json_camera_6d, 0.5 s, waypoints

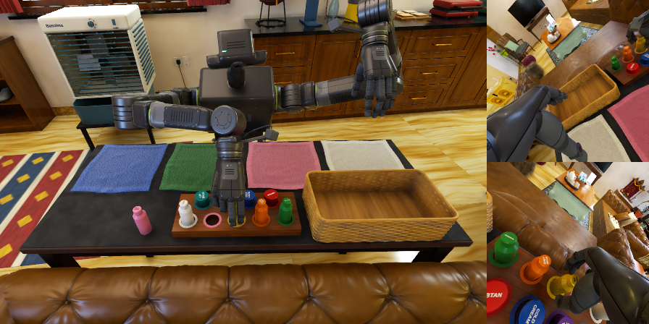R -16 121 638, 1 77 64, 0 64 -77, 48, tips 15 15 125, 24 78 126, 7 78 125, -10 40 66, -21 40 59. L 318 -161 678, 2 77 64, -1 -64 77, 96, tips 15 12 123, 21 -106 124, 4 -106 125, -13 -107 122, -28 -104 102. Base. Camera 572, -2 -77 -64
{"right": {"position": [-0.016, 0.121, 0.638], "rotation": [1.000, -0.012, -0.007, 0.002, 0.636, -0.771], "gripper": 0.048, "thumb": [0.015, 0.015, 0.125], "index": [0.024, 0.078, 0.126], "middle": [0.007, 0.078, 0.125], "ring": [-0.010, 0.040, 0.066], "little": [-0.021, 0.040, 0.059]}, "left": {"position": [0.318, -0.161, 0.678], "rotation": [-1.000, 0.016, 0.006, -0.006, -0.639, 0.769], "gripper": 0.096, "thumb": [0.015, 0.012, 0.123], "index": [0.021, -0.106, 0.124], "middle": [0.004, -0.106, 0.125], "ring": [-0.013, -0.107, 0.122], "little": [-0.028, -0.104, 0.102]}, "base": [0.000, 0.000, 0.000]}

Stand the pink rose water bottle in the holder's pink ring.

{"right": {"position": [-0.022, 0.082, 0.606], "rotation": [1.000, -0.012, -0.007, 0.002, 0.637, -0.771], "gripper": 0.048, "thumb": [0.015, 0.015, 0.125], "index": [0.024, 0.078, 0.126], "middle": [0.007, 0.078, 0.125], "ring": [-0.010, 0.040, 0.065], "little": [-0.022, 0.039, 0.060]}, "left": {"position": [0.318, -0.161, 0.678], "rotation": [-1.000, 0.017, 0.006, -0.006, -0.639, 0.769], "gripper": 0.096, "thumb": [0.015, 0.012, 0.123], "index": [0.021, -0.106, 0.124], "middle": [0.004, -0.106, 0.125], "ring": [-0.013, -0.107, 0.122], "little": [-0.028, -0.104, 0.102]}, "base": [0.000, 0.000, 0.000]}
